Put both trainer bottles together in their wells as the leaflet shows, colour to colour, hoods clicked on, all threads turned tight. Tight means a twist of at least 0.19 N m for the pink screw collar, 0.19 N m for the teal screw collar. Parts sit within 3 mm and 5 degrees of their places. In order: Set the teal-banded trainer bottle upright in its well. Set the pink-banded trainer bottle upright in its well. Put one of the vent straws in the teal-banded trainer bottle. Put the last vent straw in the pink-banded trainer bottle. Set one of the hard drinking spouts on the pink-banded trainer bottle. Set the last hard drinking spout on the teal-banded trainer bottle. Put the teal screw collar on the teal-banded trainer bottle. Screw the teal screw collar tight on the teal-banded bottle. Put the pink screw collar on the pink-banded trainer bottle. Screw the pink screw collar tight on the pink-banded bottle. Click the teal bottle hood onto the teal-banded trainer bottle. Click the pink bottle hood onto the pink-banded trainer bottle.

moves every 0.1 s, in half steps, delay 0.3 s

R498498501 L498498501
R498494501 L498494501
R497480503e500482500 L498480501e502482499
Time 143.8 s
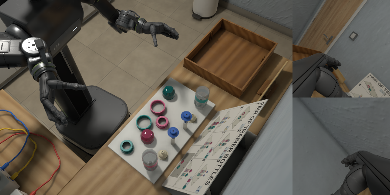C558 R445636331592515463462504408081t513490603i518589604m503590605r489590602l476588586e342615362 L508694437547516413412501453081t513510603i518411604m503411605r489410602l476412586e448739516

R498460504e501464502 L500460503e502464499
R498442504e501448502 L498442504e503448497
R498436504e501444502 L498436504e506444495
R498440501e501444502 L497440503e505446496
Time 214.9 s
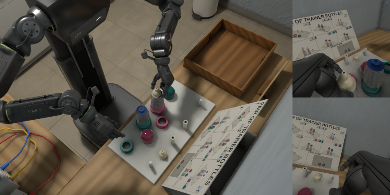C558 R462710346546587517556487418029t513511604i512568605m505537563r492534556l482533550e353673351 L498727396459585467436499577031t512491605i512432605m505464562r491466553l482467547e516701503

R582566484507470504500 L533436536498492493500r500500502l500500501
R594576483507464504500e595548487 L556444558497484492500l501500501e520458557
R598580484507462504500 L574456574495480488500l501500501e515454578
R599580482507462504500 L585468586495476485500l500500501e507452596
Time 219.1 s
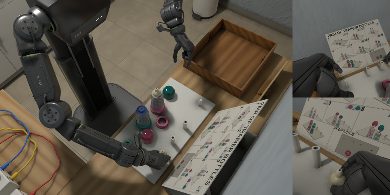C558 R501759339523586546590500456019t513517605i512561605m505537563r492534556l482533550e406698358 L523710419482587455421514560031t512491605i512432605m505464562r491466555l482467550e519684529

Rt501513497i502487497
R499496502m500500497l501500498
R495478506t501514497i501486497m500500497r500500498l501501498
R490458515500502500500r500500498
R481434531500504500500m500500497r500500498l500500498
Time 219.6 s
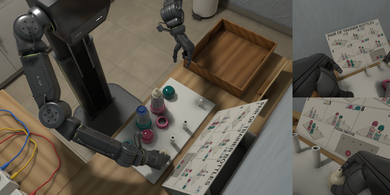C558 R501759339523586546590500456017t513518604i513559605m505537560r492534553l482533548e406698358 L523710419482587455421514560031t512491605i512432605m505464562r491466555l482467550e519684529

R472420548
R464412564500506500500m500500498r500500498l500500498e425456462
R458408574501506498500m500500498r500500498
R454406582503506500500
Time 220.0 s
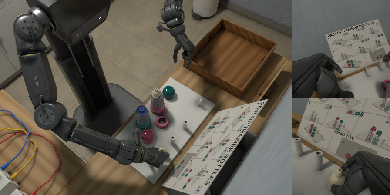C558 R499750343523586545589500455017t513518604i513559606m505537556r492534551l483533546e398695354 L523710419482587455421514560031t512491605i512432605m505464562r491466555l482467550e519684529

R453406583503506500500m500500498r499501498l500501499
R453406583502506501500
R454408582502508501500
R455412580501508498500
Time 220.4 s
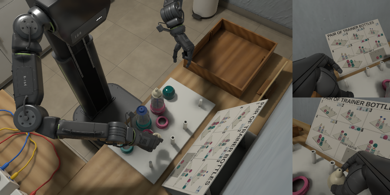C558 R493736354525586544588499452017t513518604i513559606m505537554r492534549l482534544e385688349 L523710419482587455421514560031t512491605i512432605m505464562r491466555l482467550e519684529

R458424577501508498500m500501499r500501499l500501499
R465450565501508498500
R473478550502510501500
R483510533502508501500
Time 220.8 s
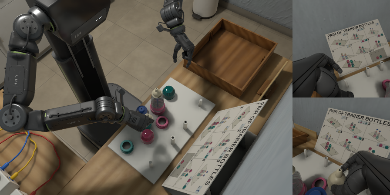C558 R484719369528586543585499447017t513518604i513559606m505537553r491535548l482535544e377684348 L523710419482587455421514560031t512491605i512432605m505464562r491466555l482467550e519684529

R490528518502508501500
R495526509
R496514505
hold
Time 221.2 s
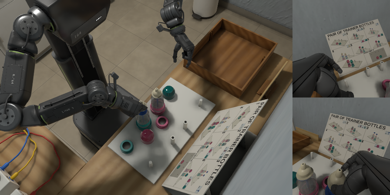C558 R481718375530586542582500443018t513518604i513559606m505538552r491535547l482535543e376686349 L523710420482587455421514560031t512491605i512432605m505464562r491466555l482467550e519684529

L497498503
hold
hold
Lt500502500i501496501m500500504r500500501
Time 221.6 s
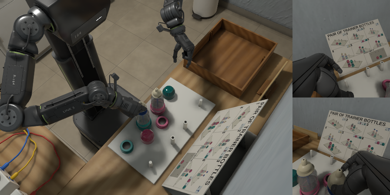C558 R480721376530586542581500441018t513518604i513559606m505538552r491535547l482535543e375687349 L523710420482587455421514560031t512491605i512432605m505464562r491466555l482467550e519684529

Lt500508501i502490501m499498518r500503510l501501503
Lt500515500i504485500m498481536r499490534l501500521
Lt500517499i505485499m498453538r498467545l498480539
Lt500512498i504489498m499454525r498445535l493451534
Lm500468509r499457516l494449517
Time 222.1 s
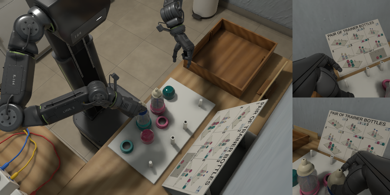C558 R480721376530586542581500441018t513518604i513559606m505538552r491535547l482535543e375687349 L523710420482587455421514560044t512498606i514422606m504462581r491469568l483469555e519684529

Lm500483500r500474502l496463498
Lm500492499r500488498l500486495
Ll500493497
R500502500
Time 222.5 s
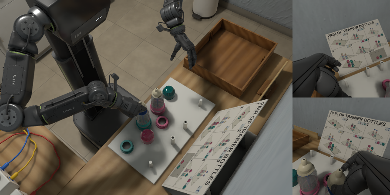C558 R480721376530586542581500441018t513518604i513559606m505538552r491535547l482535543e375687349 L523710420482587455421514560081t512510603i518411604m503413606r490415604l476417588e519684529

R500506500
R500512500498500499500
R498516499
R498520499
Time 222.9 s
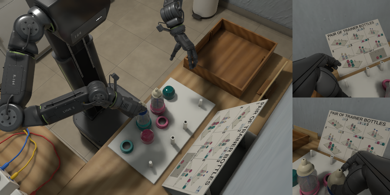C558 R481721376530586542581500441018t513518604i513559606m505538552r491535547l482535543e375687349 L523710420482587455421514560081t512510603i518411604m503411605r489410602l477413586e519684529

R500522500
R499522502
R499518502t501511498i501490498r500501500
Rt500504499i500497499r500501500
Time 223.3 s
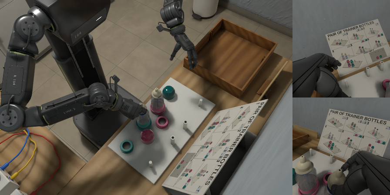C558 R481724376531586541581499441018t513518604i513559606m505538552r491535547l482535543e375688350 L523710420482587455421514560081t512510603i518411604m503411605r489410602l477414587e519684529

R499504502t500499500i500501500r500499500
Rt500498500i500501500r500499500
Rt500498500i500502500
Rt500498500i500502500
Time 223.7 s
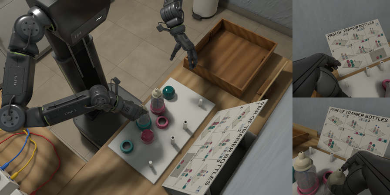C558 R481727376531586541581499441019t513518604i512560605m505538552r492536547l482535543e375690351 L523710420482587455421514560081t512510603i518411604m503411605r489410602l477414587e519684529

Rt500495500i500506500m500500502r500500501l500499501
Rt500493500i500508500m500499505r500498502l500500502
Rt500495500i500506500r500499505l500499503
Rm500500505l501497504
Rm500500505r500500503l501498504
